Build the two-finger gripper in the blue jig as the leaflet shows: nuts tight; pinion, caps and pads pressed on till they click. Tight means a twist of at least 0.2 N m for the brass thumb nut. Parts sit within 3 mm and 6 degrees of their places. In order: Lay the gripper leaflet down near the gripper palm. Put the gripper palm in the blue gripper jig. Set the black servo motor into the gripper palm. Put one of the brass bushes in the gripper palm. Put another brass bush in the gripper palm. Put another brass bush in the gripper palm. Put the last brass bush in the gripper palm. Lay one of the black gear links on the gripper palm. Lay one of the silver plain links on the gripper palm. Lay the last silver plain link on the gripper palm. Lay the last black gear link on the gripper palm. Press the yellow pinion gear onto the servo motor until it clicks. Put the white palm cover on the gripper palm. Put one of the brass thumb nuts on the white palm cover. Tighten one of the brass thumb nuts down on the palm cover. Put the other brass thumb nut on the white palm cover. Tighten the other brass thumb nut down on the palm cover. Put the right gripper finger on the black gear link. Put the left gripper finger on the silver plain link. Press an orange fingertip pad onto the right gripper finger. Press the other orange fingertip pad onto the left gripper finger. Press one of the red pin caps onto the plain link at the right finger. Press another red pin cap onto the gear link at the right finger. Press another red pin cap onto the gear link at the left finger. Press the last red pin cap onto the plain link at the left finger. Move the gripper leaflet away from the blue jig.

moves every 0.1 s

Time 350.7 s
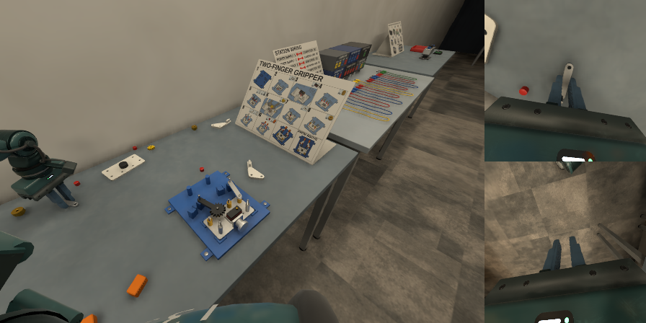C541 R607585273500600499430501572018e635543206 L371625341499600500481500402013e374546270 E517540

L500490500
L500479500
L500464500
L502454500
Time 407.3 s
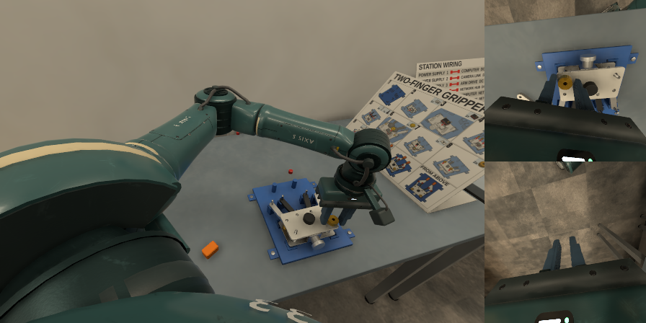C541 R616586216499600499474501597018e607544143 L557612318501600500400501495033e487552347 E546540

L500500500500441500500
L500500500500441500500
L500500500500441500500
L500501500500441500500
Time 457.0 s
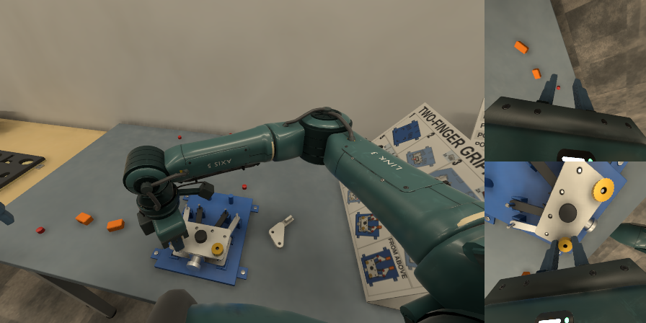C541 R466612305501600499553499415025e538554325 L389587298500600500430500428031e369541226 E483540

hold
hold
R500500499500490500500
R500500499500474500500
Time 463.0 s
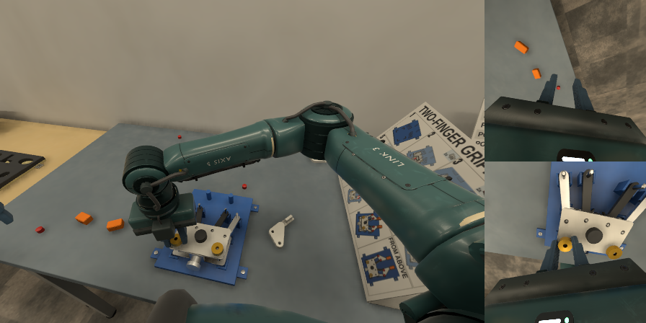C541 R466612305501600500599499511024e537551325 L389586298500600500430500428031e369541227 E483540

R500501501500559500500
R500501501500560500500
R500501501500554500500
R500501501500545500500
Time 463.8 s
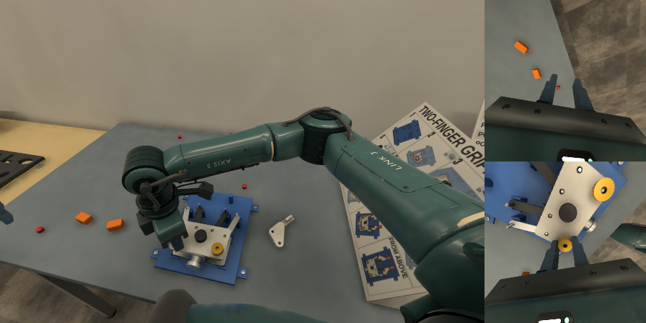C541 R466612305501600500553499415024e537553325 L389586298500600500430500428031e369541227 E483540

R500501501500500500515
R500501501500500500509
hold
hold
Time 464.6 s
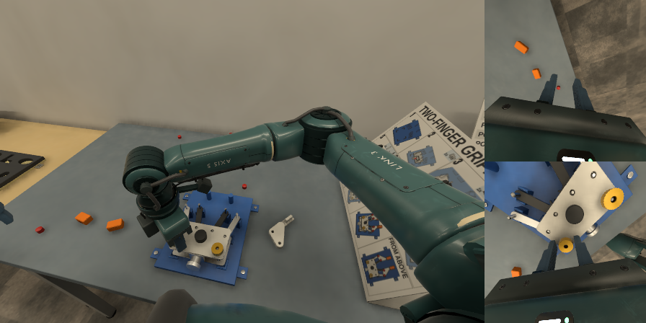C541 R466612305501600500572499431033e537553325 L389586298500600500430500428031e369541226 E483540

R500499500500445500500
R500500500500441500500
R500500499500440500500
R500500499500440500500
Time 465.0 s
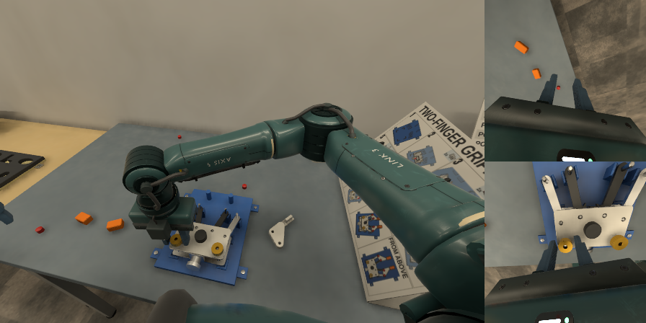C541 R466612305501600500600499507033e537552325 L389586298500600500430500428031e369541226 E483540

R500500500500440500500
R500500500500440500500
R500500500500441500500
R500500500499441500500
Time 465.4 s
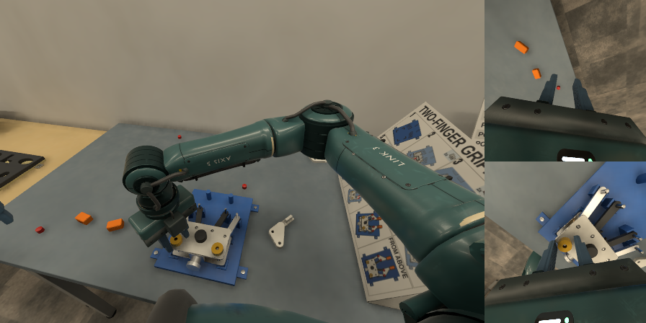C541 R466612305501600500558500581033e537550325 L389586298500600500430500428031e369541226 E483540

R500500500499441500500
R500500500500441500500
R500500500500440500500
R500500500500440500500
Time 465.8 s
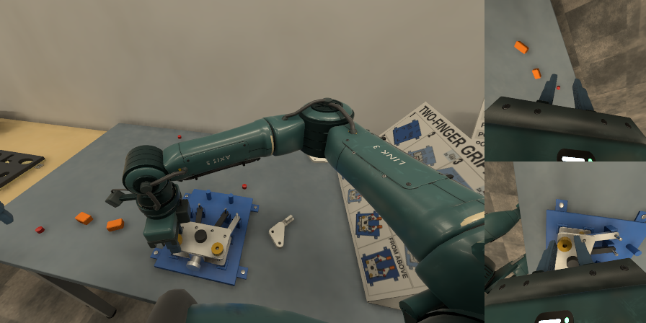C541 R466612305501600499485501599033e537549325 L389586298500600500430500428031e369541226 E483540

R500500500500441500500
R500500500500441500500
R500500500499440500500
R500500500499441500500
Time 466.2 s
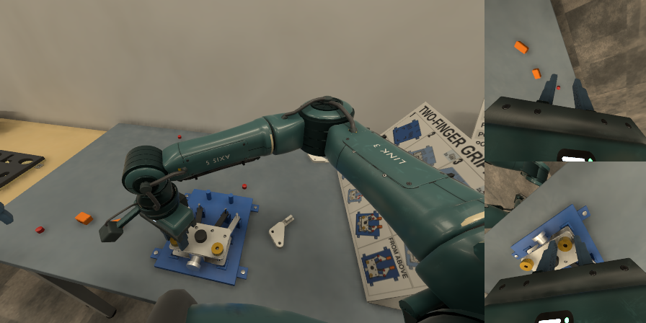C541 R466612305501600499410502543033e537549325 L389586298500600500430500428031e369541226 E483540

R500500500500441500500
R500500500500440500500
R500500500500441500500
R500500501500441500500
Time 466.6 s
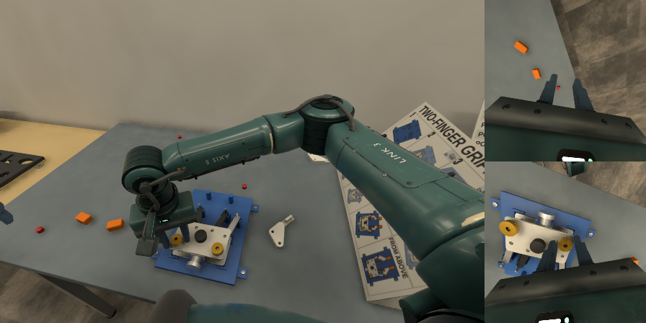C541 R466612305501600499409501458033e537548325 L389586298500600500430500428031e369541226 E483540

R500500500500441500500
R500500500499441500500
R500500500499442500500
R500500500500451500500
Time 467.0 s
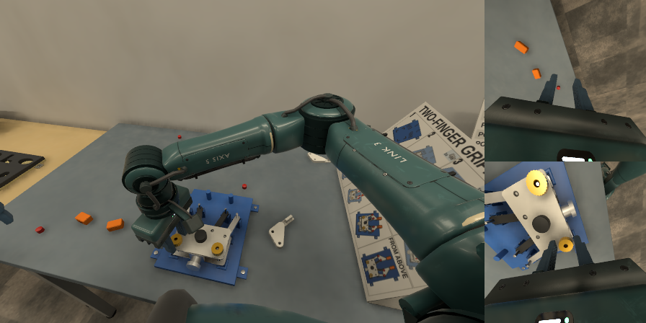C541 R466612305501600499474499404033e537547325 L389586298500600500430500428031e369541226 E483540

R500500500500462500500
R500500500500479500500
R500500500500492500482
hold
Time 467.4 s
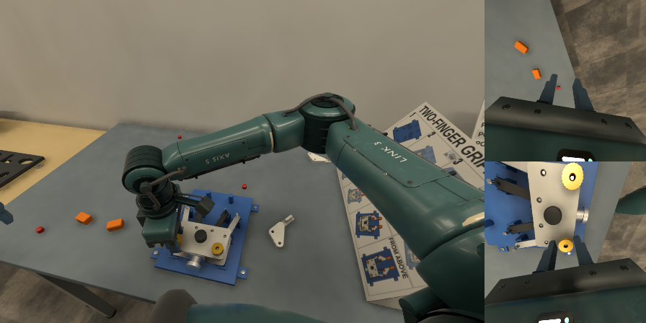C541 R466612305501600499510499400031e537547325 L389586298500600500430500428031e369541226 E483540

hold
hold
R500500501500503500500
R500500501500517500500
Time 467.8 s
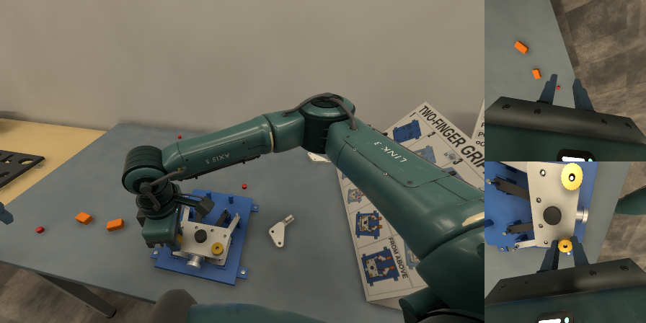C541 R466612305501600499509499400024e537547325 L389586298500600500430500428031e369541227 E483540

R500500501500534500500
R500500501501548500500
R500500501501556500500
R500500501500560500500
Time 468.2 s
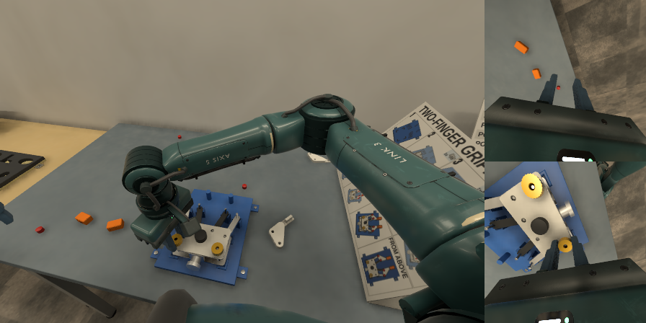C541 R466612305501600499448500415024e537548325 L389586298500600500430500428031e369541227 E483540

R500500501500560500500
R500500501501560500500e500499500
R500500501500560499500
R500500501500560499500
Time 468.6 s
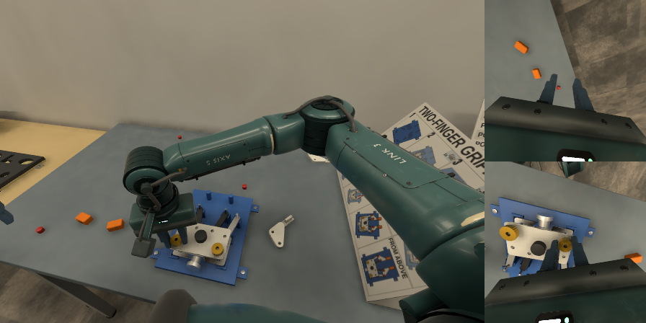C541 R466612305501600499403501475024e537549325 L389586298500600500430500428031e369541227 E483540

R500500501501559499500
R500500501501559499500
R500500501500559499500
R500501501500560500500
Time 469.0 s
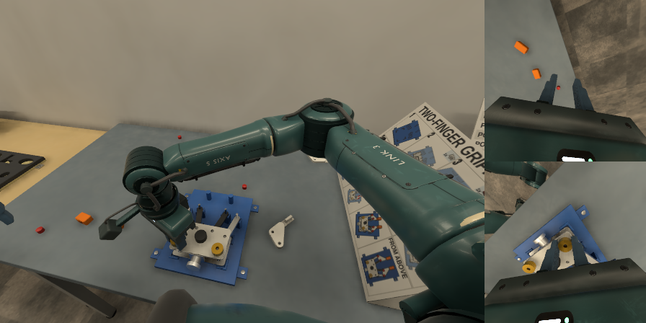C541 R466612305501600499426501567024e537550325 L389587298500600500430500428031e369541226 E483540

R501501501500559500500e500499500
R501501501500560499500
R501501501500559499500
R501501501500559499500
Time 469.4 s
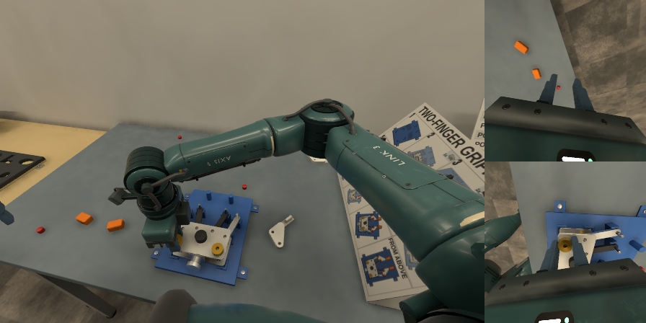C541 R466612305500600499503501600024e537550325 L389587298500600500430500428031e369541227 E483540

R501501501500560499500
R501501501500559500500
R501501501500559500500
R500501501500559499500
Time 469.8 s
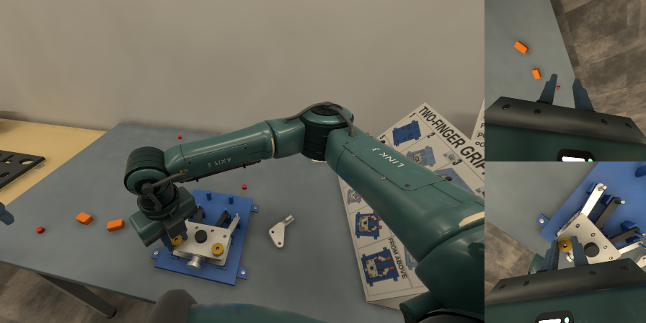C541 R466612305500600499579500561024e538551325 L389587298500600500430500428031e369541227 E483540

R500501501500560499500
R500501501500559500500
R500501501500559500500e500500500
R500501501500559500500
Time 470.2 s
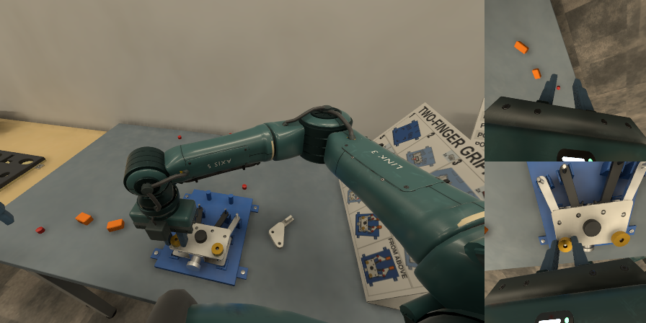C541 R466613305501600499598499478024e537553325 L389587298500600500430500428031e369541227 E483540

R500501501500558500500
R500501501500550500500
R500501501500539500500
R500501501500522500500
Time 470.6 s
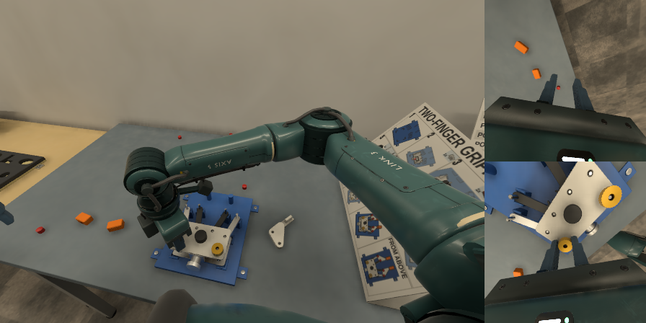C541 R466613305501600500559499419024e538554325 L389587298500600500430500428031e369541227 E483540

R500501501500508500500
hold
hold
R500500500500500500500
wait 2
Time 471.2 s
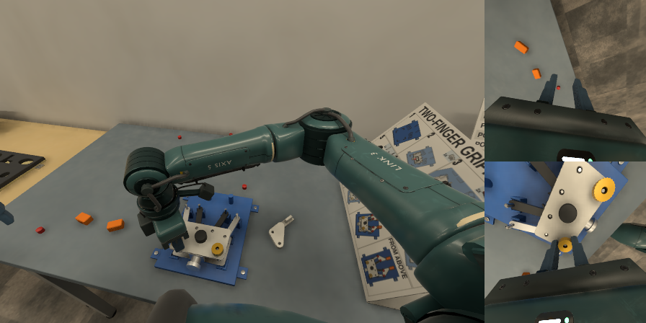C541 R466613305501600500553499415024e538554325 L389587298500600500430500428031e369541226 E483540

hold
R500500500500500500514
R500500500500500500509
hold
hold
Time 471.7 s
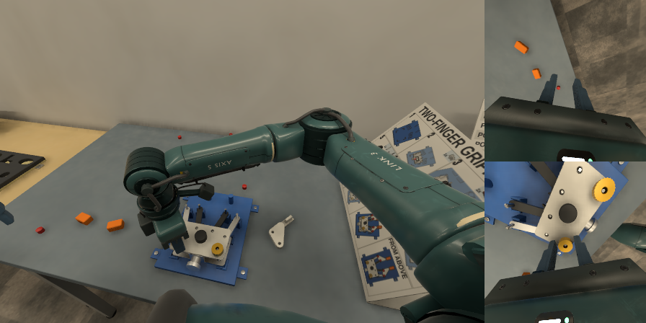C541 R466613305501600500552499415033e538554325 L389587298500600500430500428031e369541226 E483540

R500500500500498500500
R500500500500486500500
R500501501500470500500
R500501501500457500500
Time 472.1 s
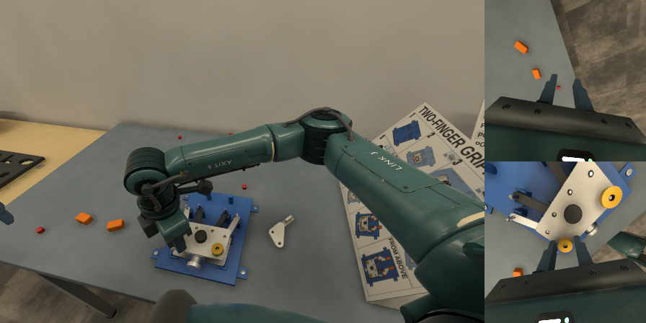C541 R466613305501600500570499428033e538554325 L389587298500600500430500428031e369541226 E483540

R500500500500448500500
R500499500500443500500
R500500500500443500500
R500500500500443500500
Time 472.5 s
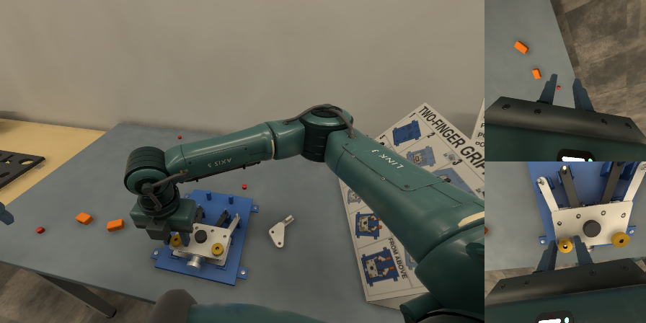C541 R466613306501600499600499500033e538552325 L389587298500600500430500428031e369541226 E483540

R500500499500443500500
R500500499500443500500
R499500500500444500500
R499500500500443500500
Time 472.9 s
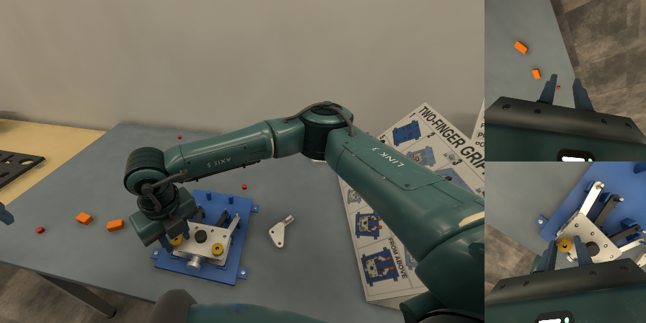C541 R466613305501600499567500574033e537551325 L389587298500600500430500428031e369541226 E483540

R500500500500443500500
R500500500500450500500
R500500500500460500500
R500500500499476500500
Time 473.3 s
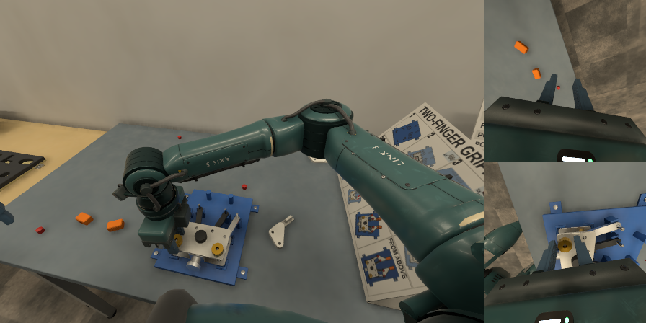C541 R466613305501600499506501600033e537550325 L389587298500600500430500428031e369541226 E483540

R500500500499491500483
hold
hold
hold
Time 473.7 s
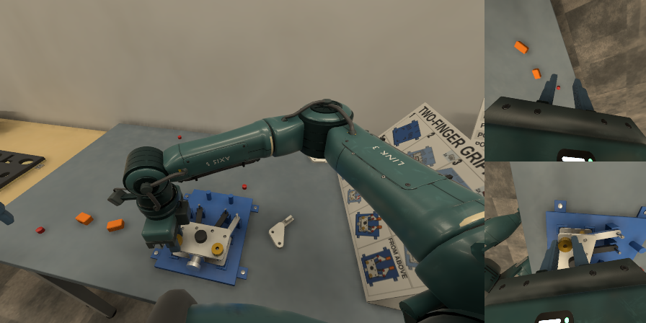C541 R466613305501600498491502600025e537550325 L389587298500600500430500428031e369541226 E483540

R500500501501502500500
R500500501501514500500
R500500501500529500500
R500500501500542500500
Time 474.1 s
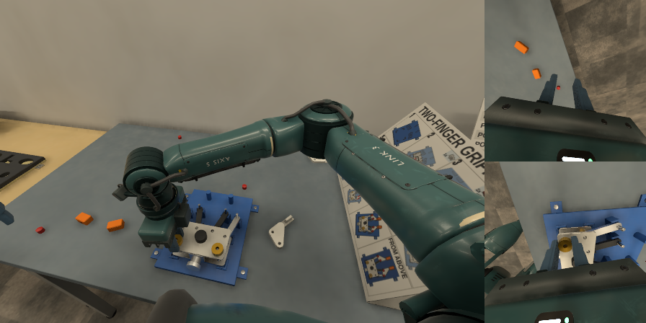C541 R466613305501600499512501599024e537550325 L389587298500600500430500428031e369541226 E483540

R500501501500552500500
R500501501500556500500
R500501501500557500500
R500501501500557500500
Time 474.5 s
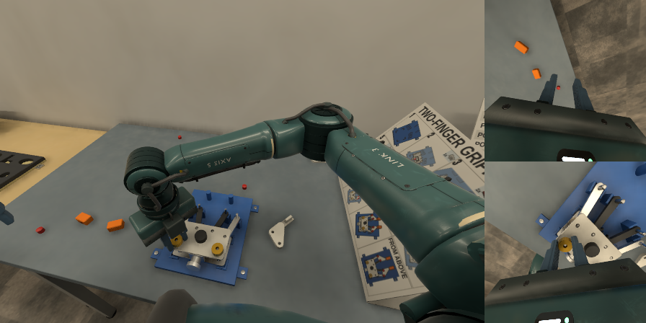C541 R466613305500600499579500561024e537552325 L389587298500600500430500428031e369541227 E483540

R500501501500557500500
R500501501500556499500
R500501501500556499500e500500500
R500501501500550500500
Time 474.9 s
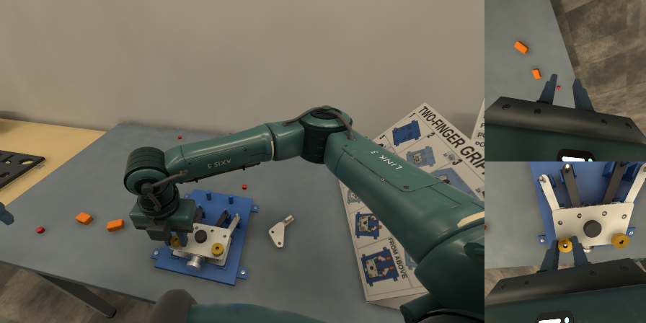C541 R466613305501600499599499483024e537553325 L389587298500600500430500428031e369541226 E483540

R500500501501540500500
R500500501501534500500
R500500500500530500500
R500500500500524500500
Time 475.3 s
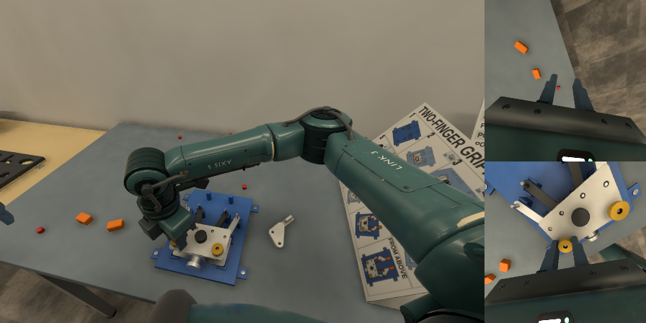C541 R466613305501600500577499436024e538553325 L389587298500600500430500428031e369541226 E483540

R499500500500517500500
R499500500500511500500
hold
hold
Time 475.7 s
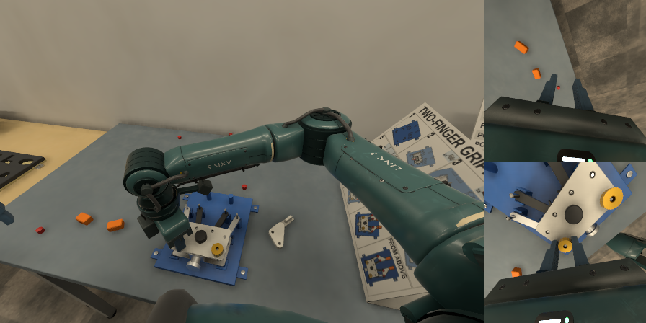C541 R466613305501600500566499425025e537554325 L389587298500600500430500428031e369541226 E483540

R500500501500501500515
R500500501500501500506
hold
hold
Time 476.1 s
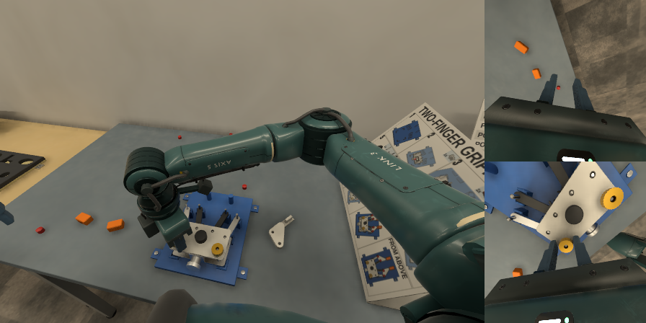C541 R466613306501600500565499424031e537554325 L389587298500600500430500428031e369541226 E483540

R500500499
R500493499500499500500
R502483500501498500523
R515476503502494500500
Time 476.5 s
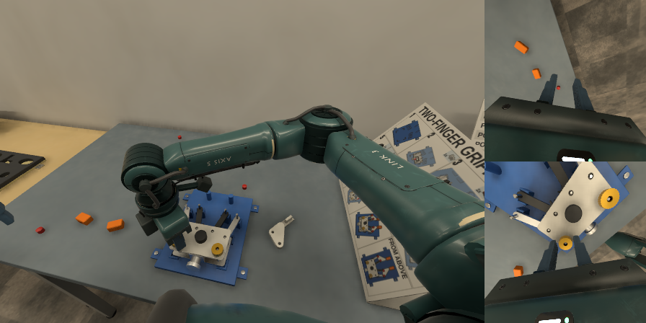C541 R466609305501600500566500425035e538552325 L389587298500600500430500428031e369541226 E483540

R531476506503490499500
R545482510505486498500
R555492512507483497500
R559498513507482496500
